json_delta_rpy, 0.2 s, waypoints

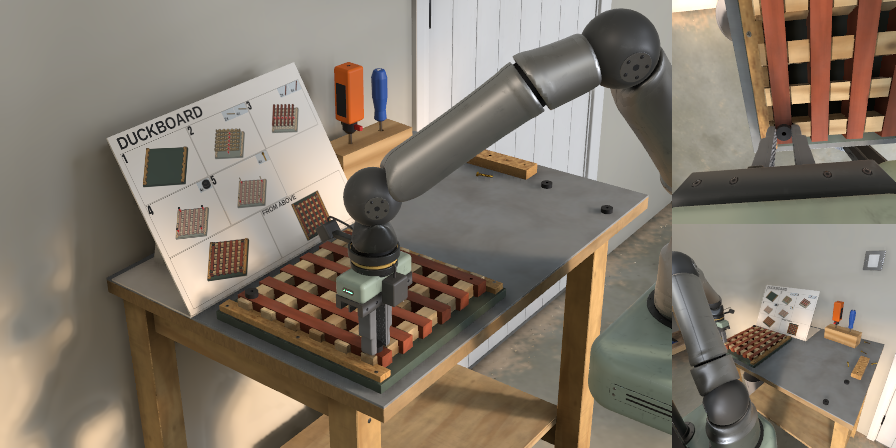R 327 454 51, 0 0 -100, 0 -100 0, 19. Base. Camera -463 1446 897, 58 -67 -46, -77 -64 -4

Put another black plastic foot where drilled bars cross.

{"arm": {"position": {"x": 0.0, "y": -0.2, "z": 0.0}, "rotation": {"roll": -0.1, "pitch": 0.0, "yaw": 0.0}, "grip": 0.00}}
